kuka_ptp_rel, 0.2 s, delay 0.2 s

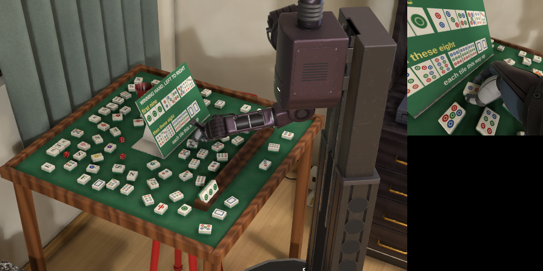R joints -18 7 2 97 -43 -66 132, 333 -332 28, 55 -16 -82, -28 -96 0, 13, tips 13 20 105, 13 55 105, 6 37 60, -8 34 54, -18 33 48. Torso joints 772. Base. Camera 476 1558 1367, -8 -82 -57, -100 10 0

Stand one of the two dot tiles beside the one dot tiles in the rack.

PTP_REL {A1 -3.82, A2 3.26, A3 -4.09, A4 7.09, A5 -0.17, A6 -0.93, A7 -9.70}
GRIP(0.0)
SET_thumb({thumb_x -0.3, thumb_y 1.3, thumb_z -0.3})
SET_middle({middle_x -0.2, middle_y 0.0, middle_z -1.7})
SET_ring({ring_x 0.1, ring_y -0.1, ring_z -1.5})
SET_little({little_x -0.4, little_y -0.2, little_z -1.1})
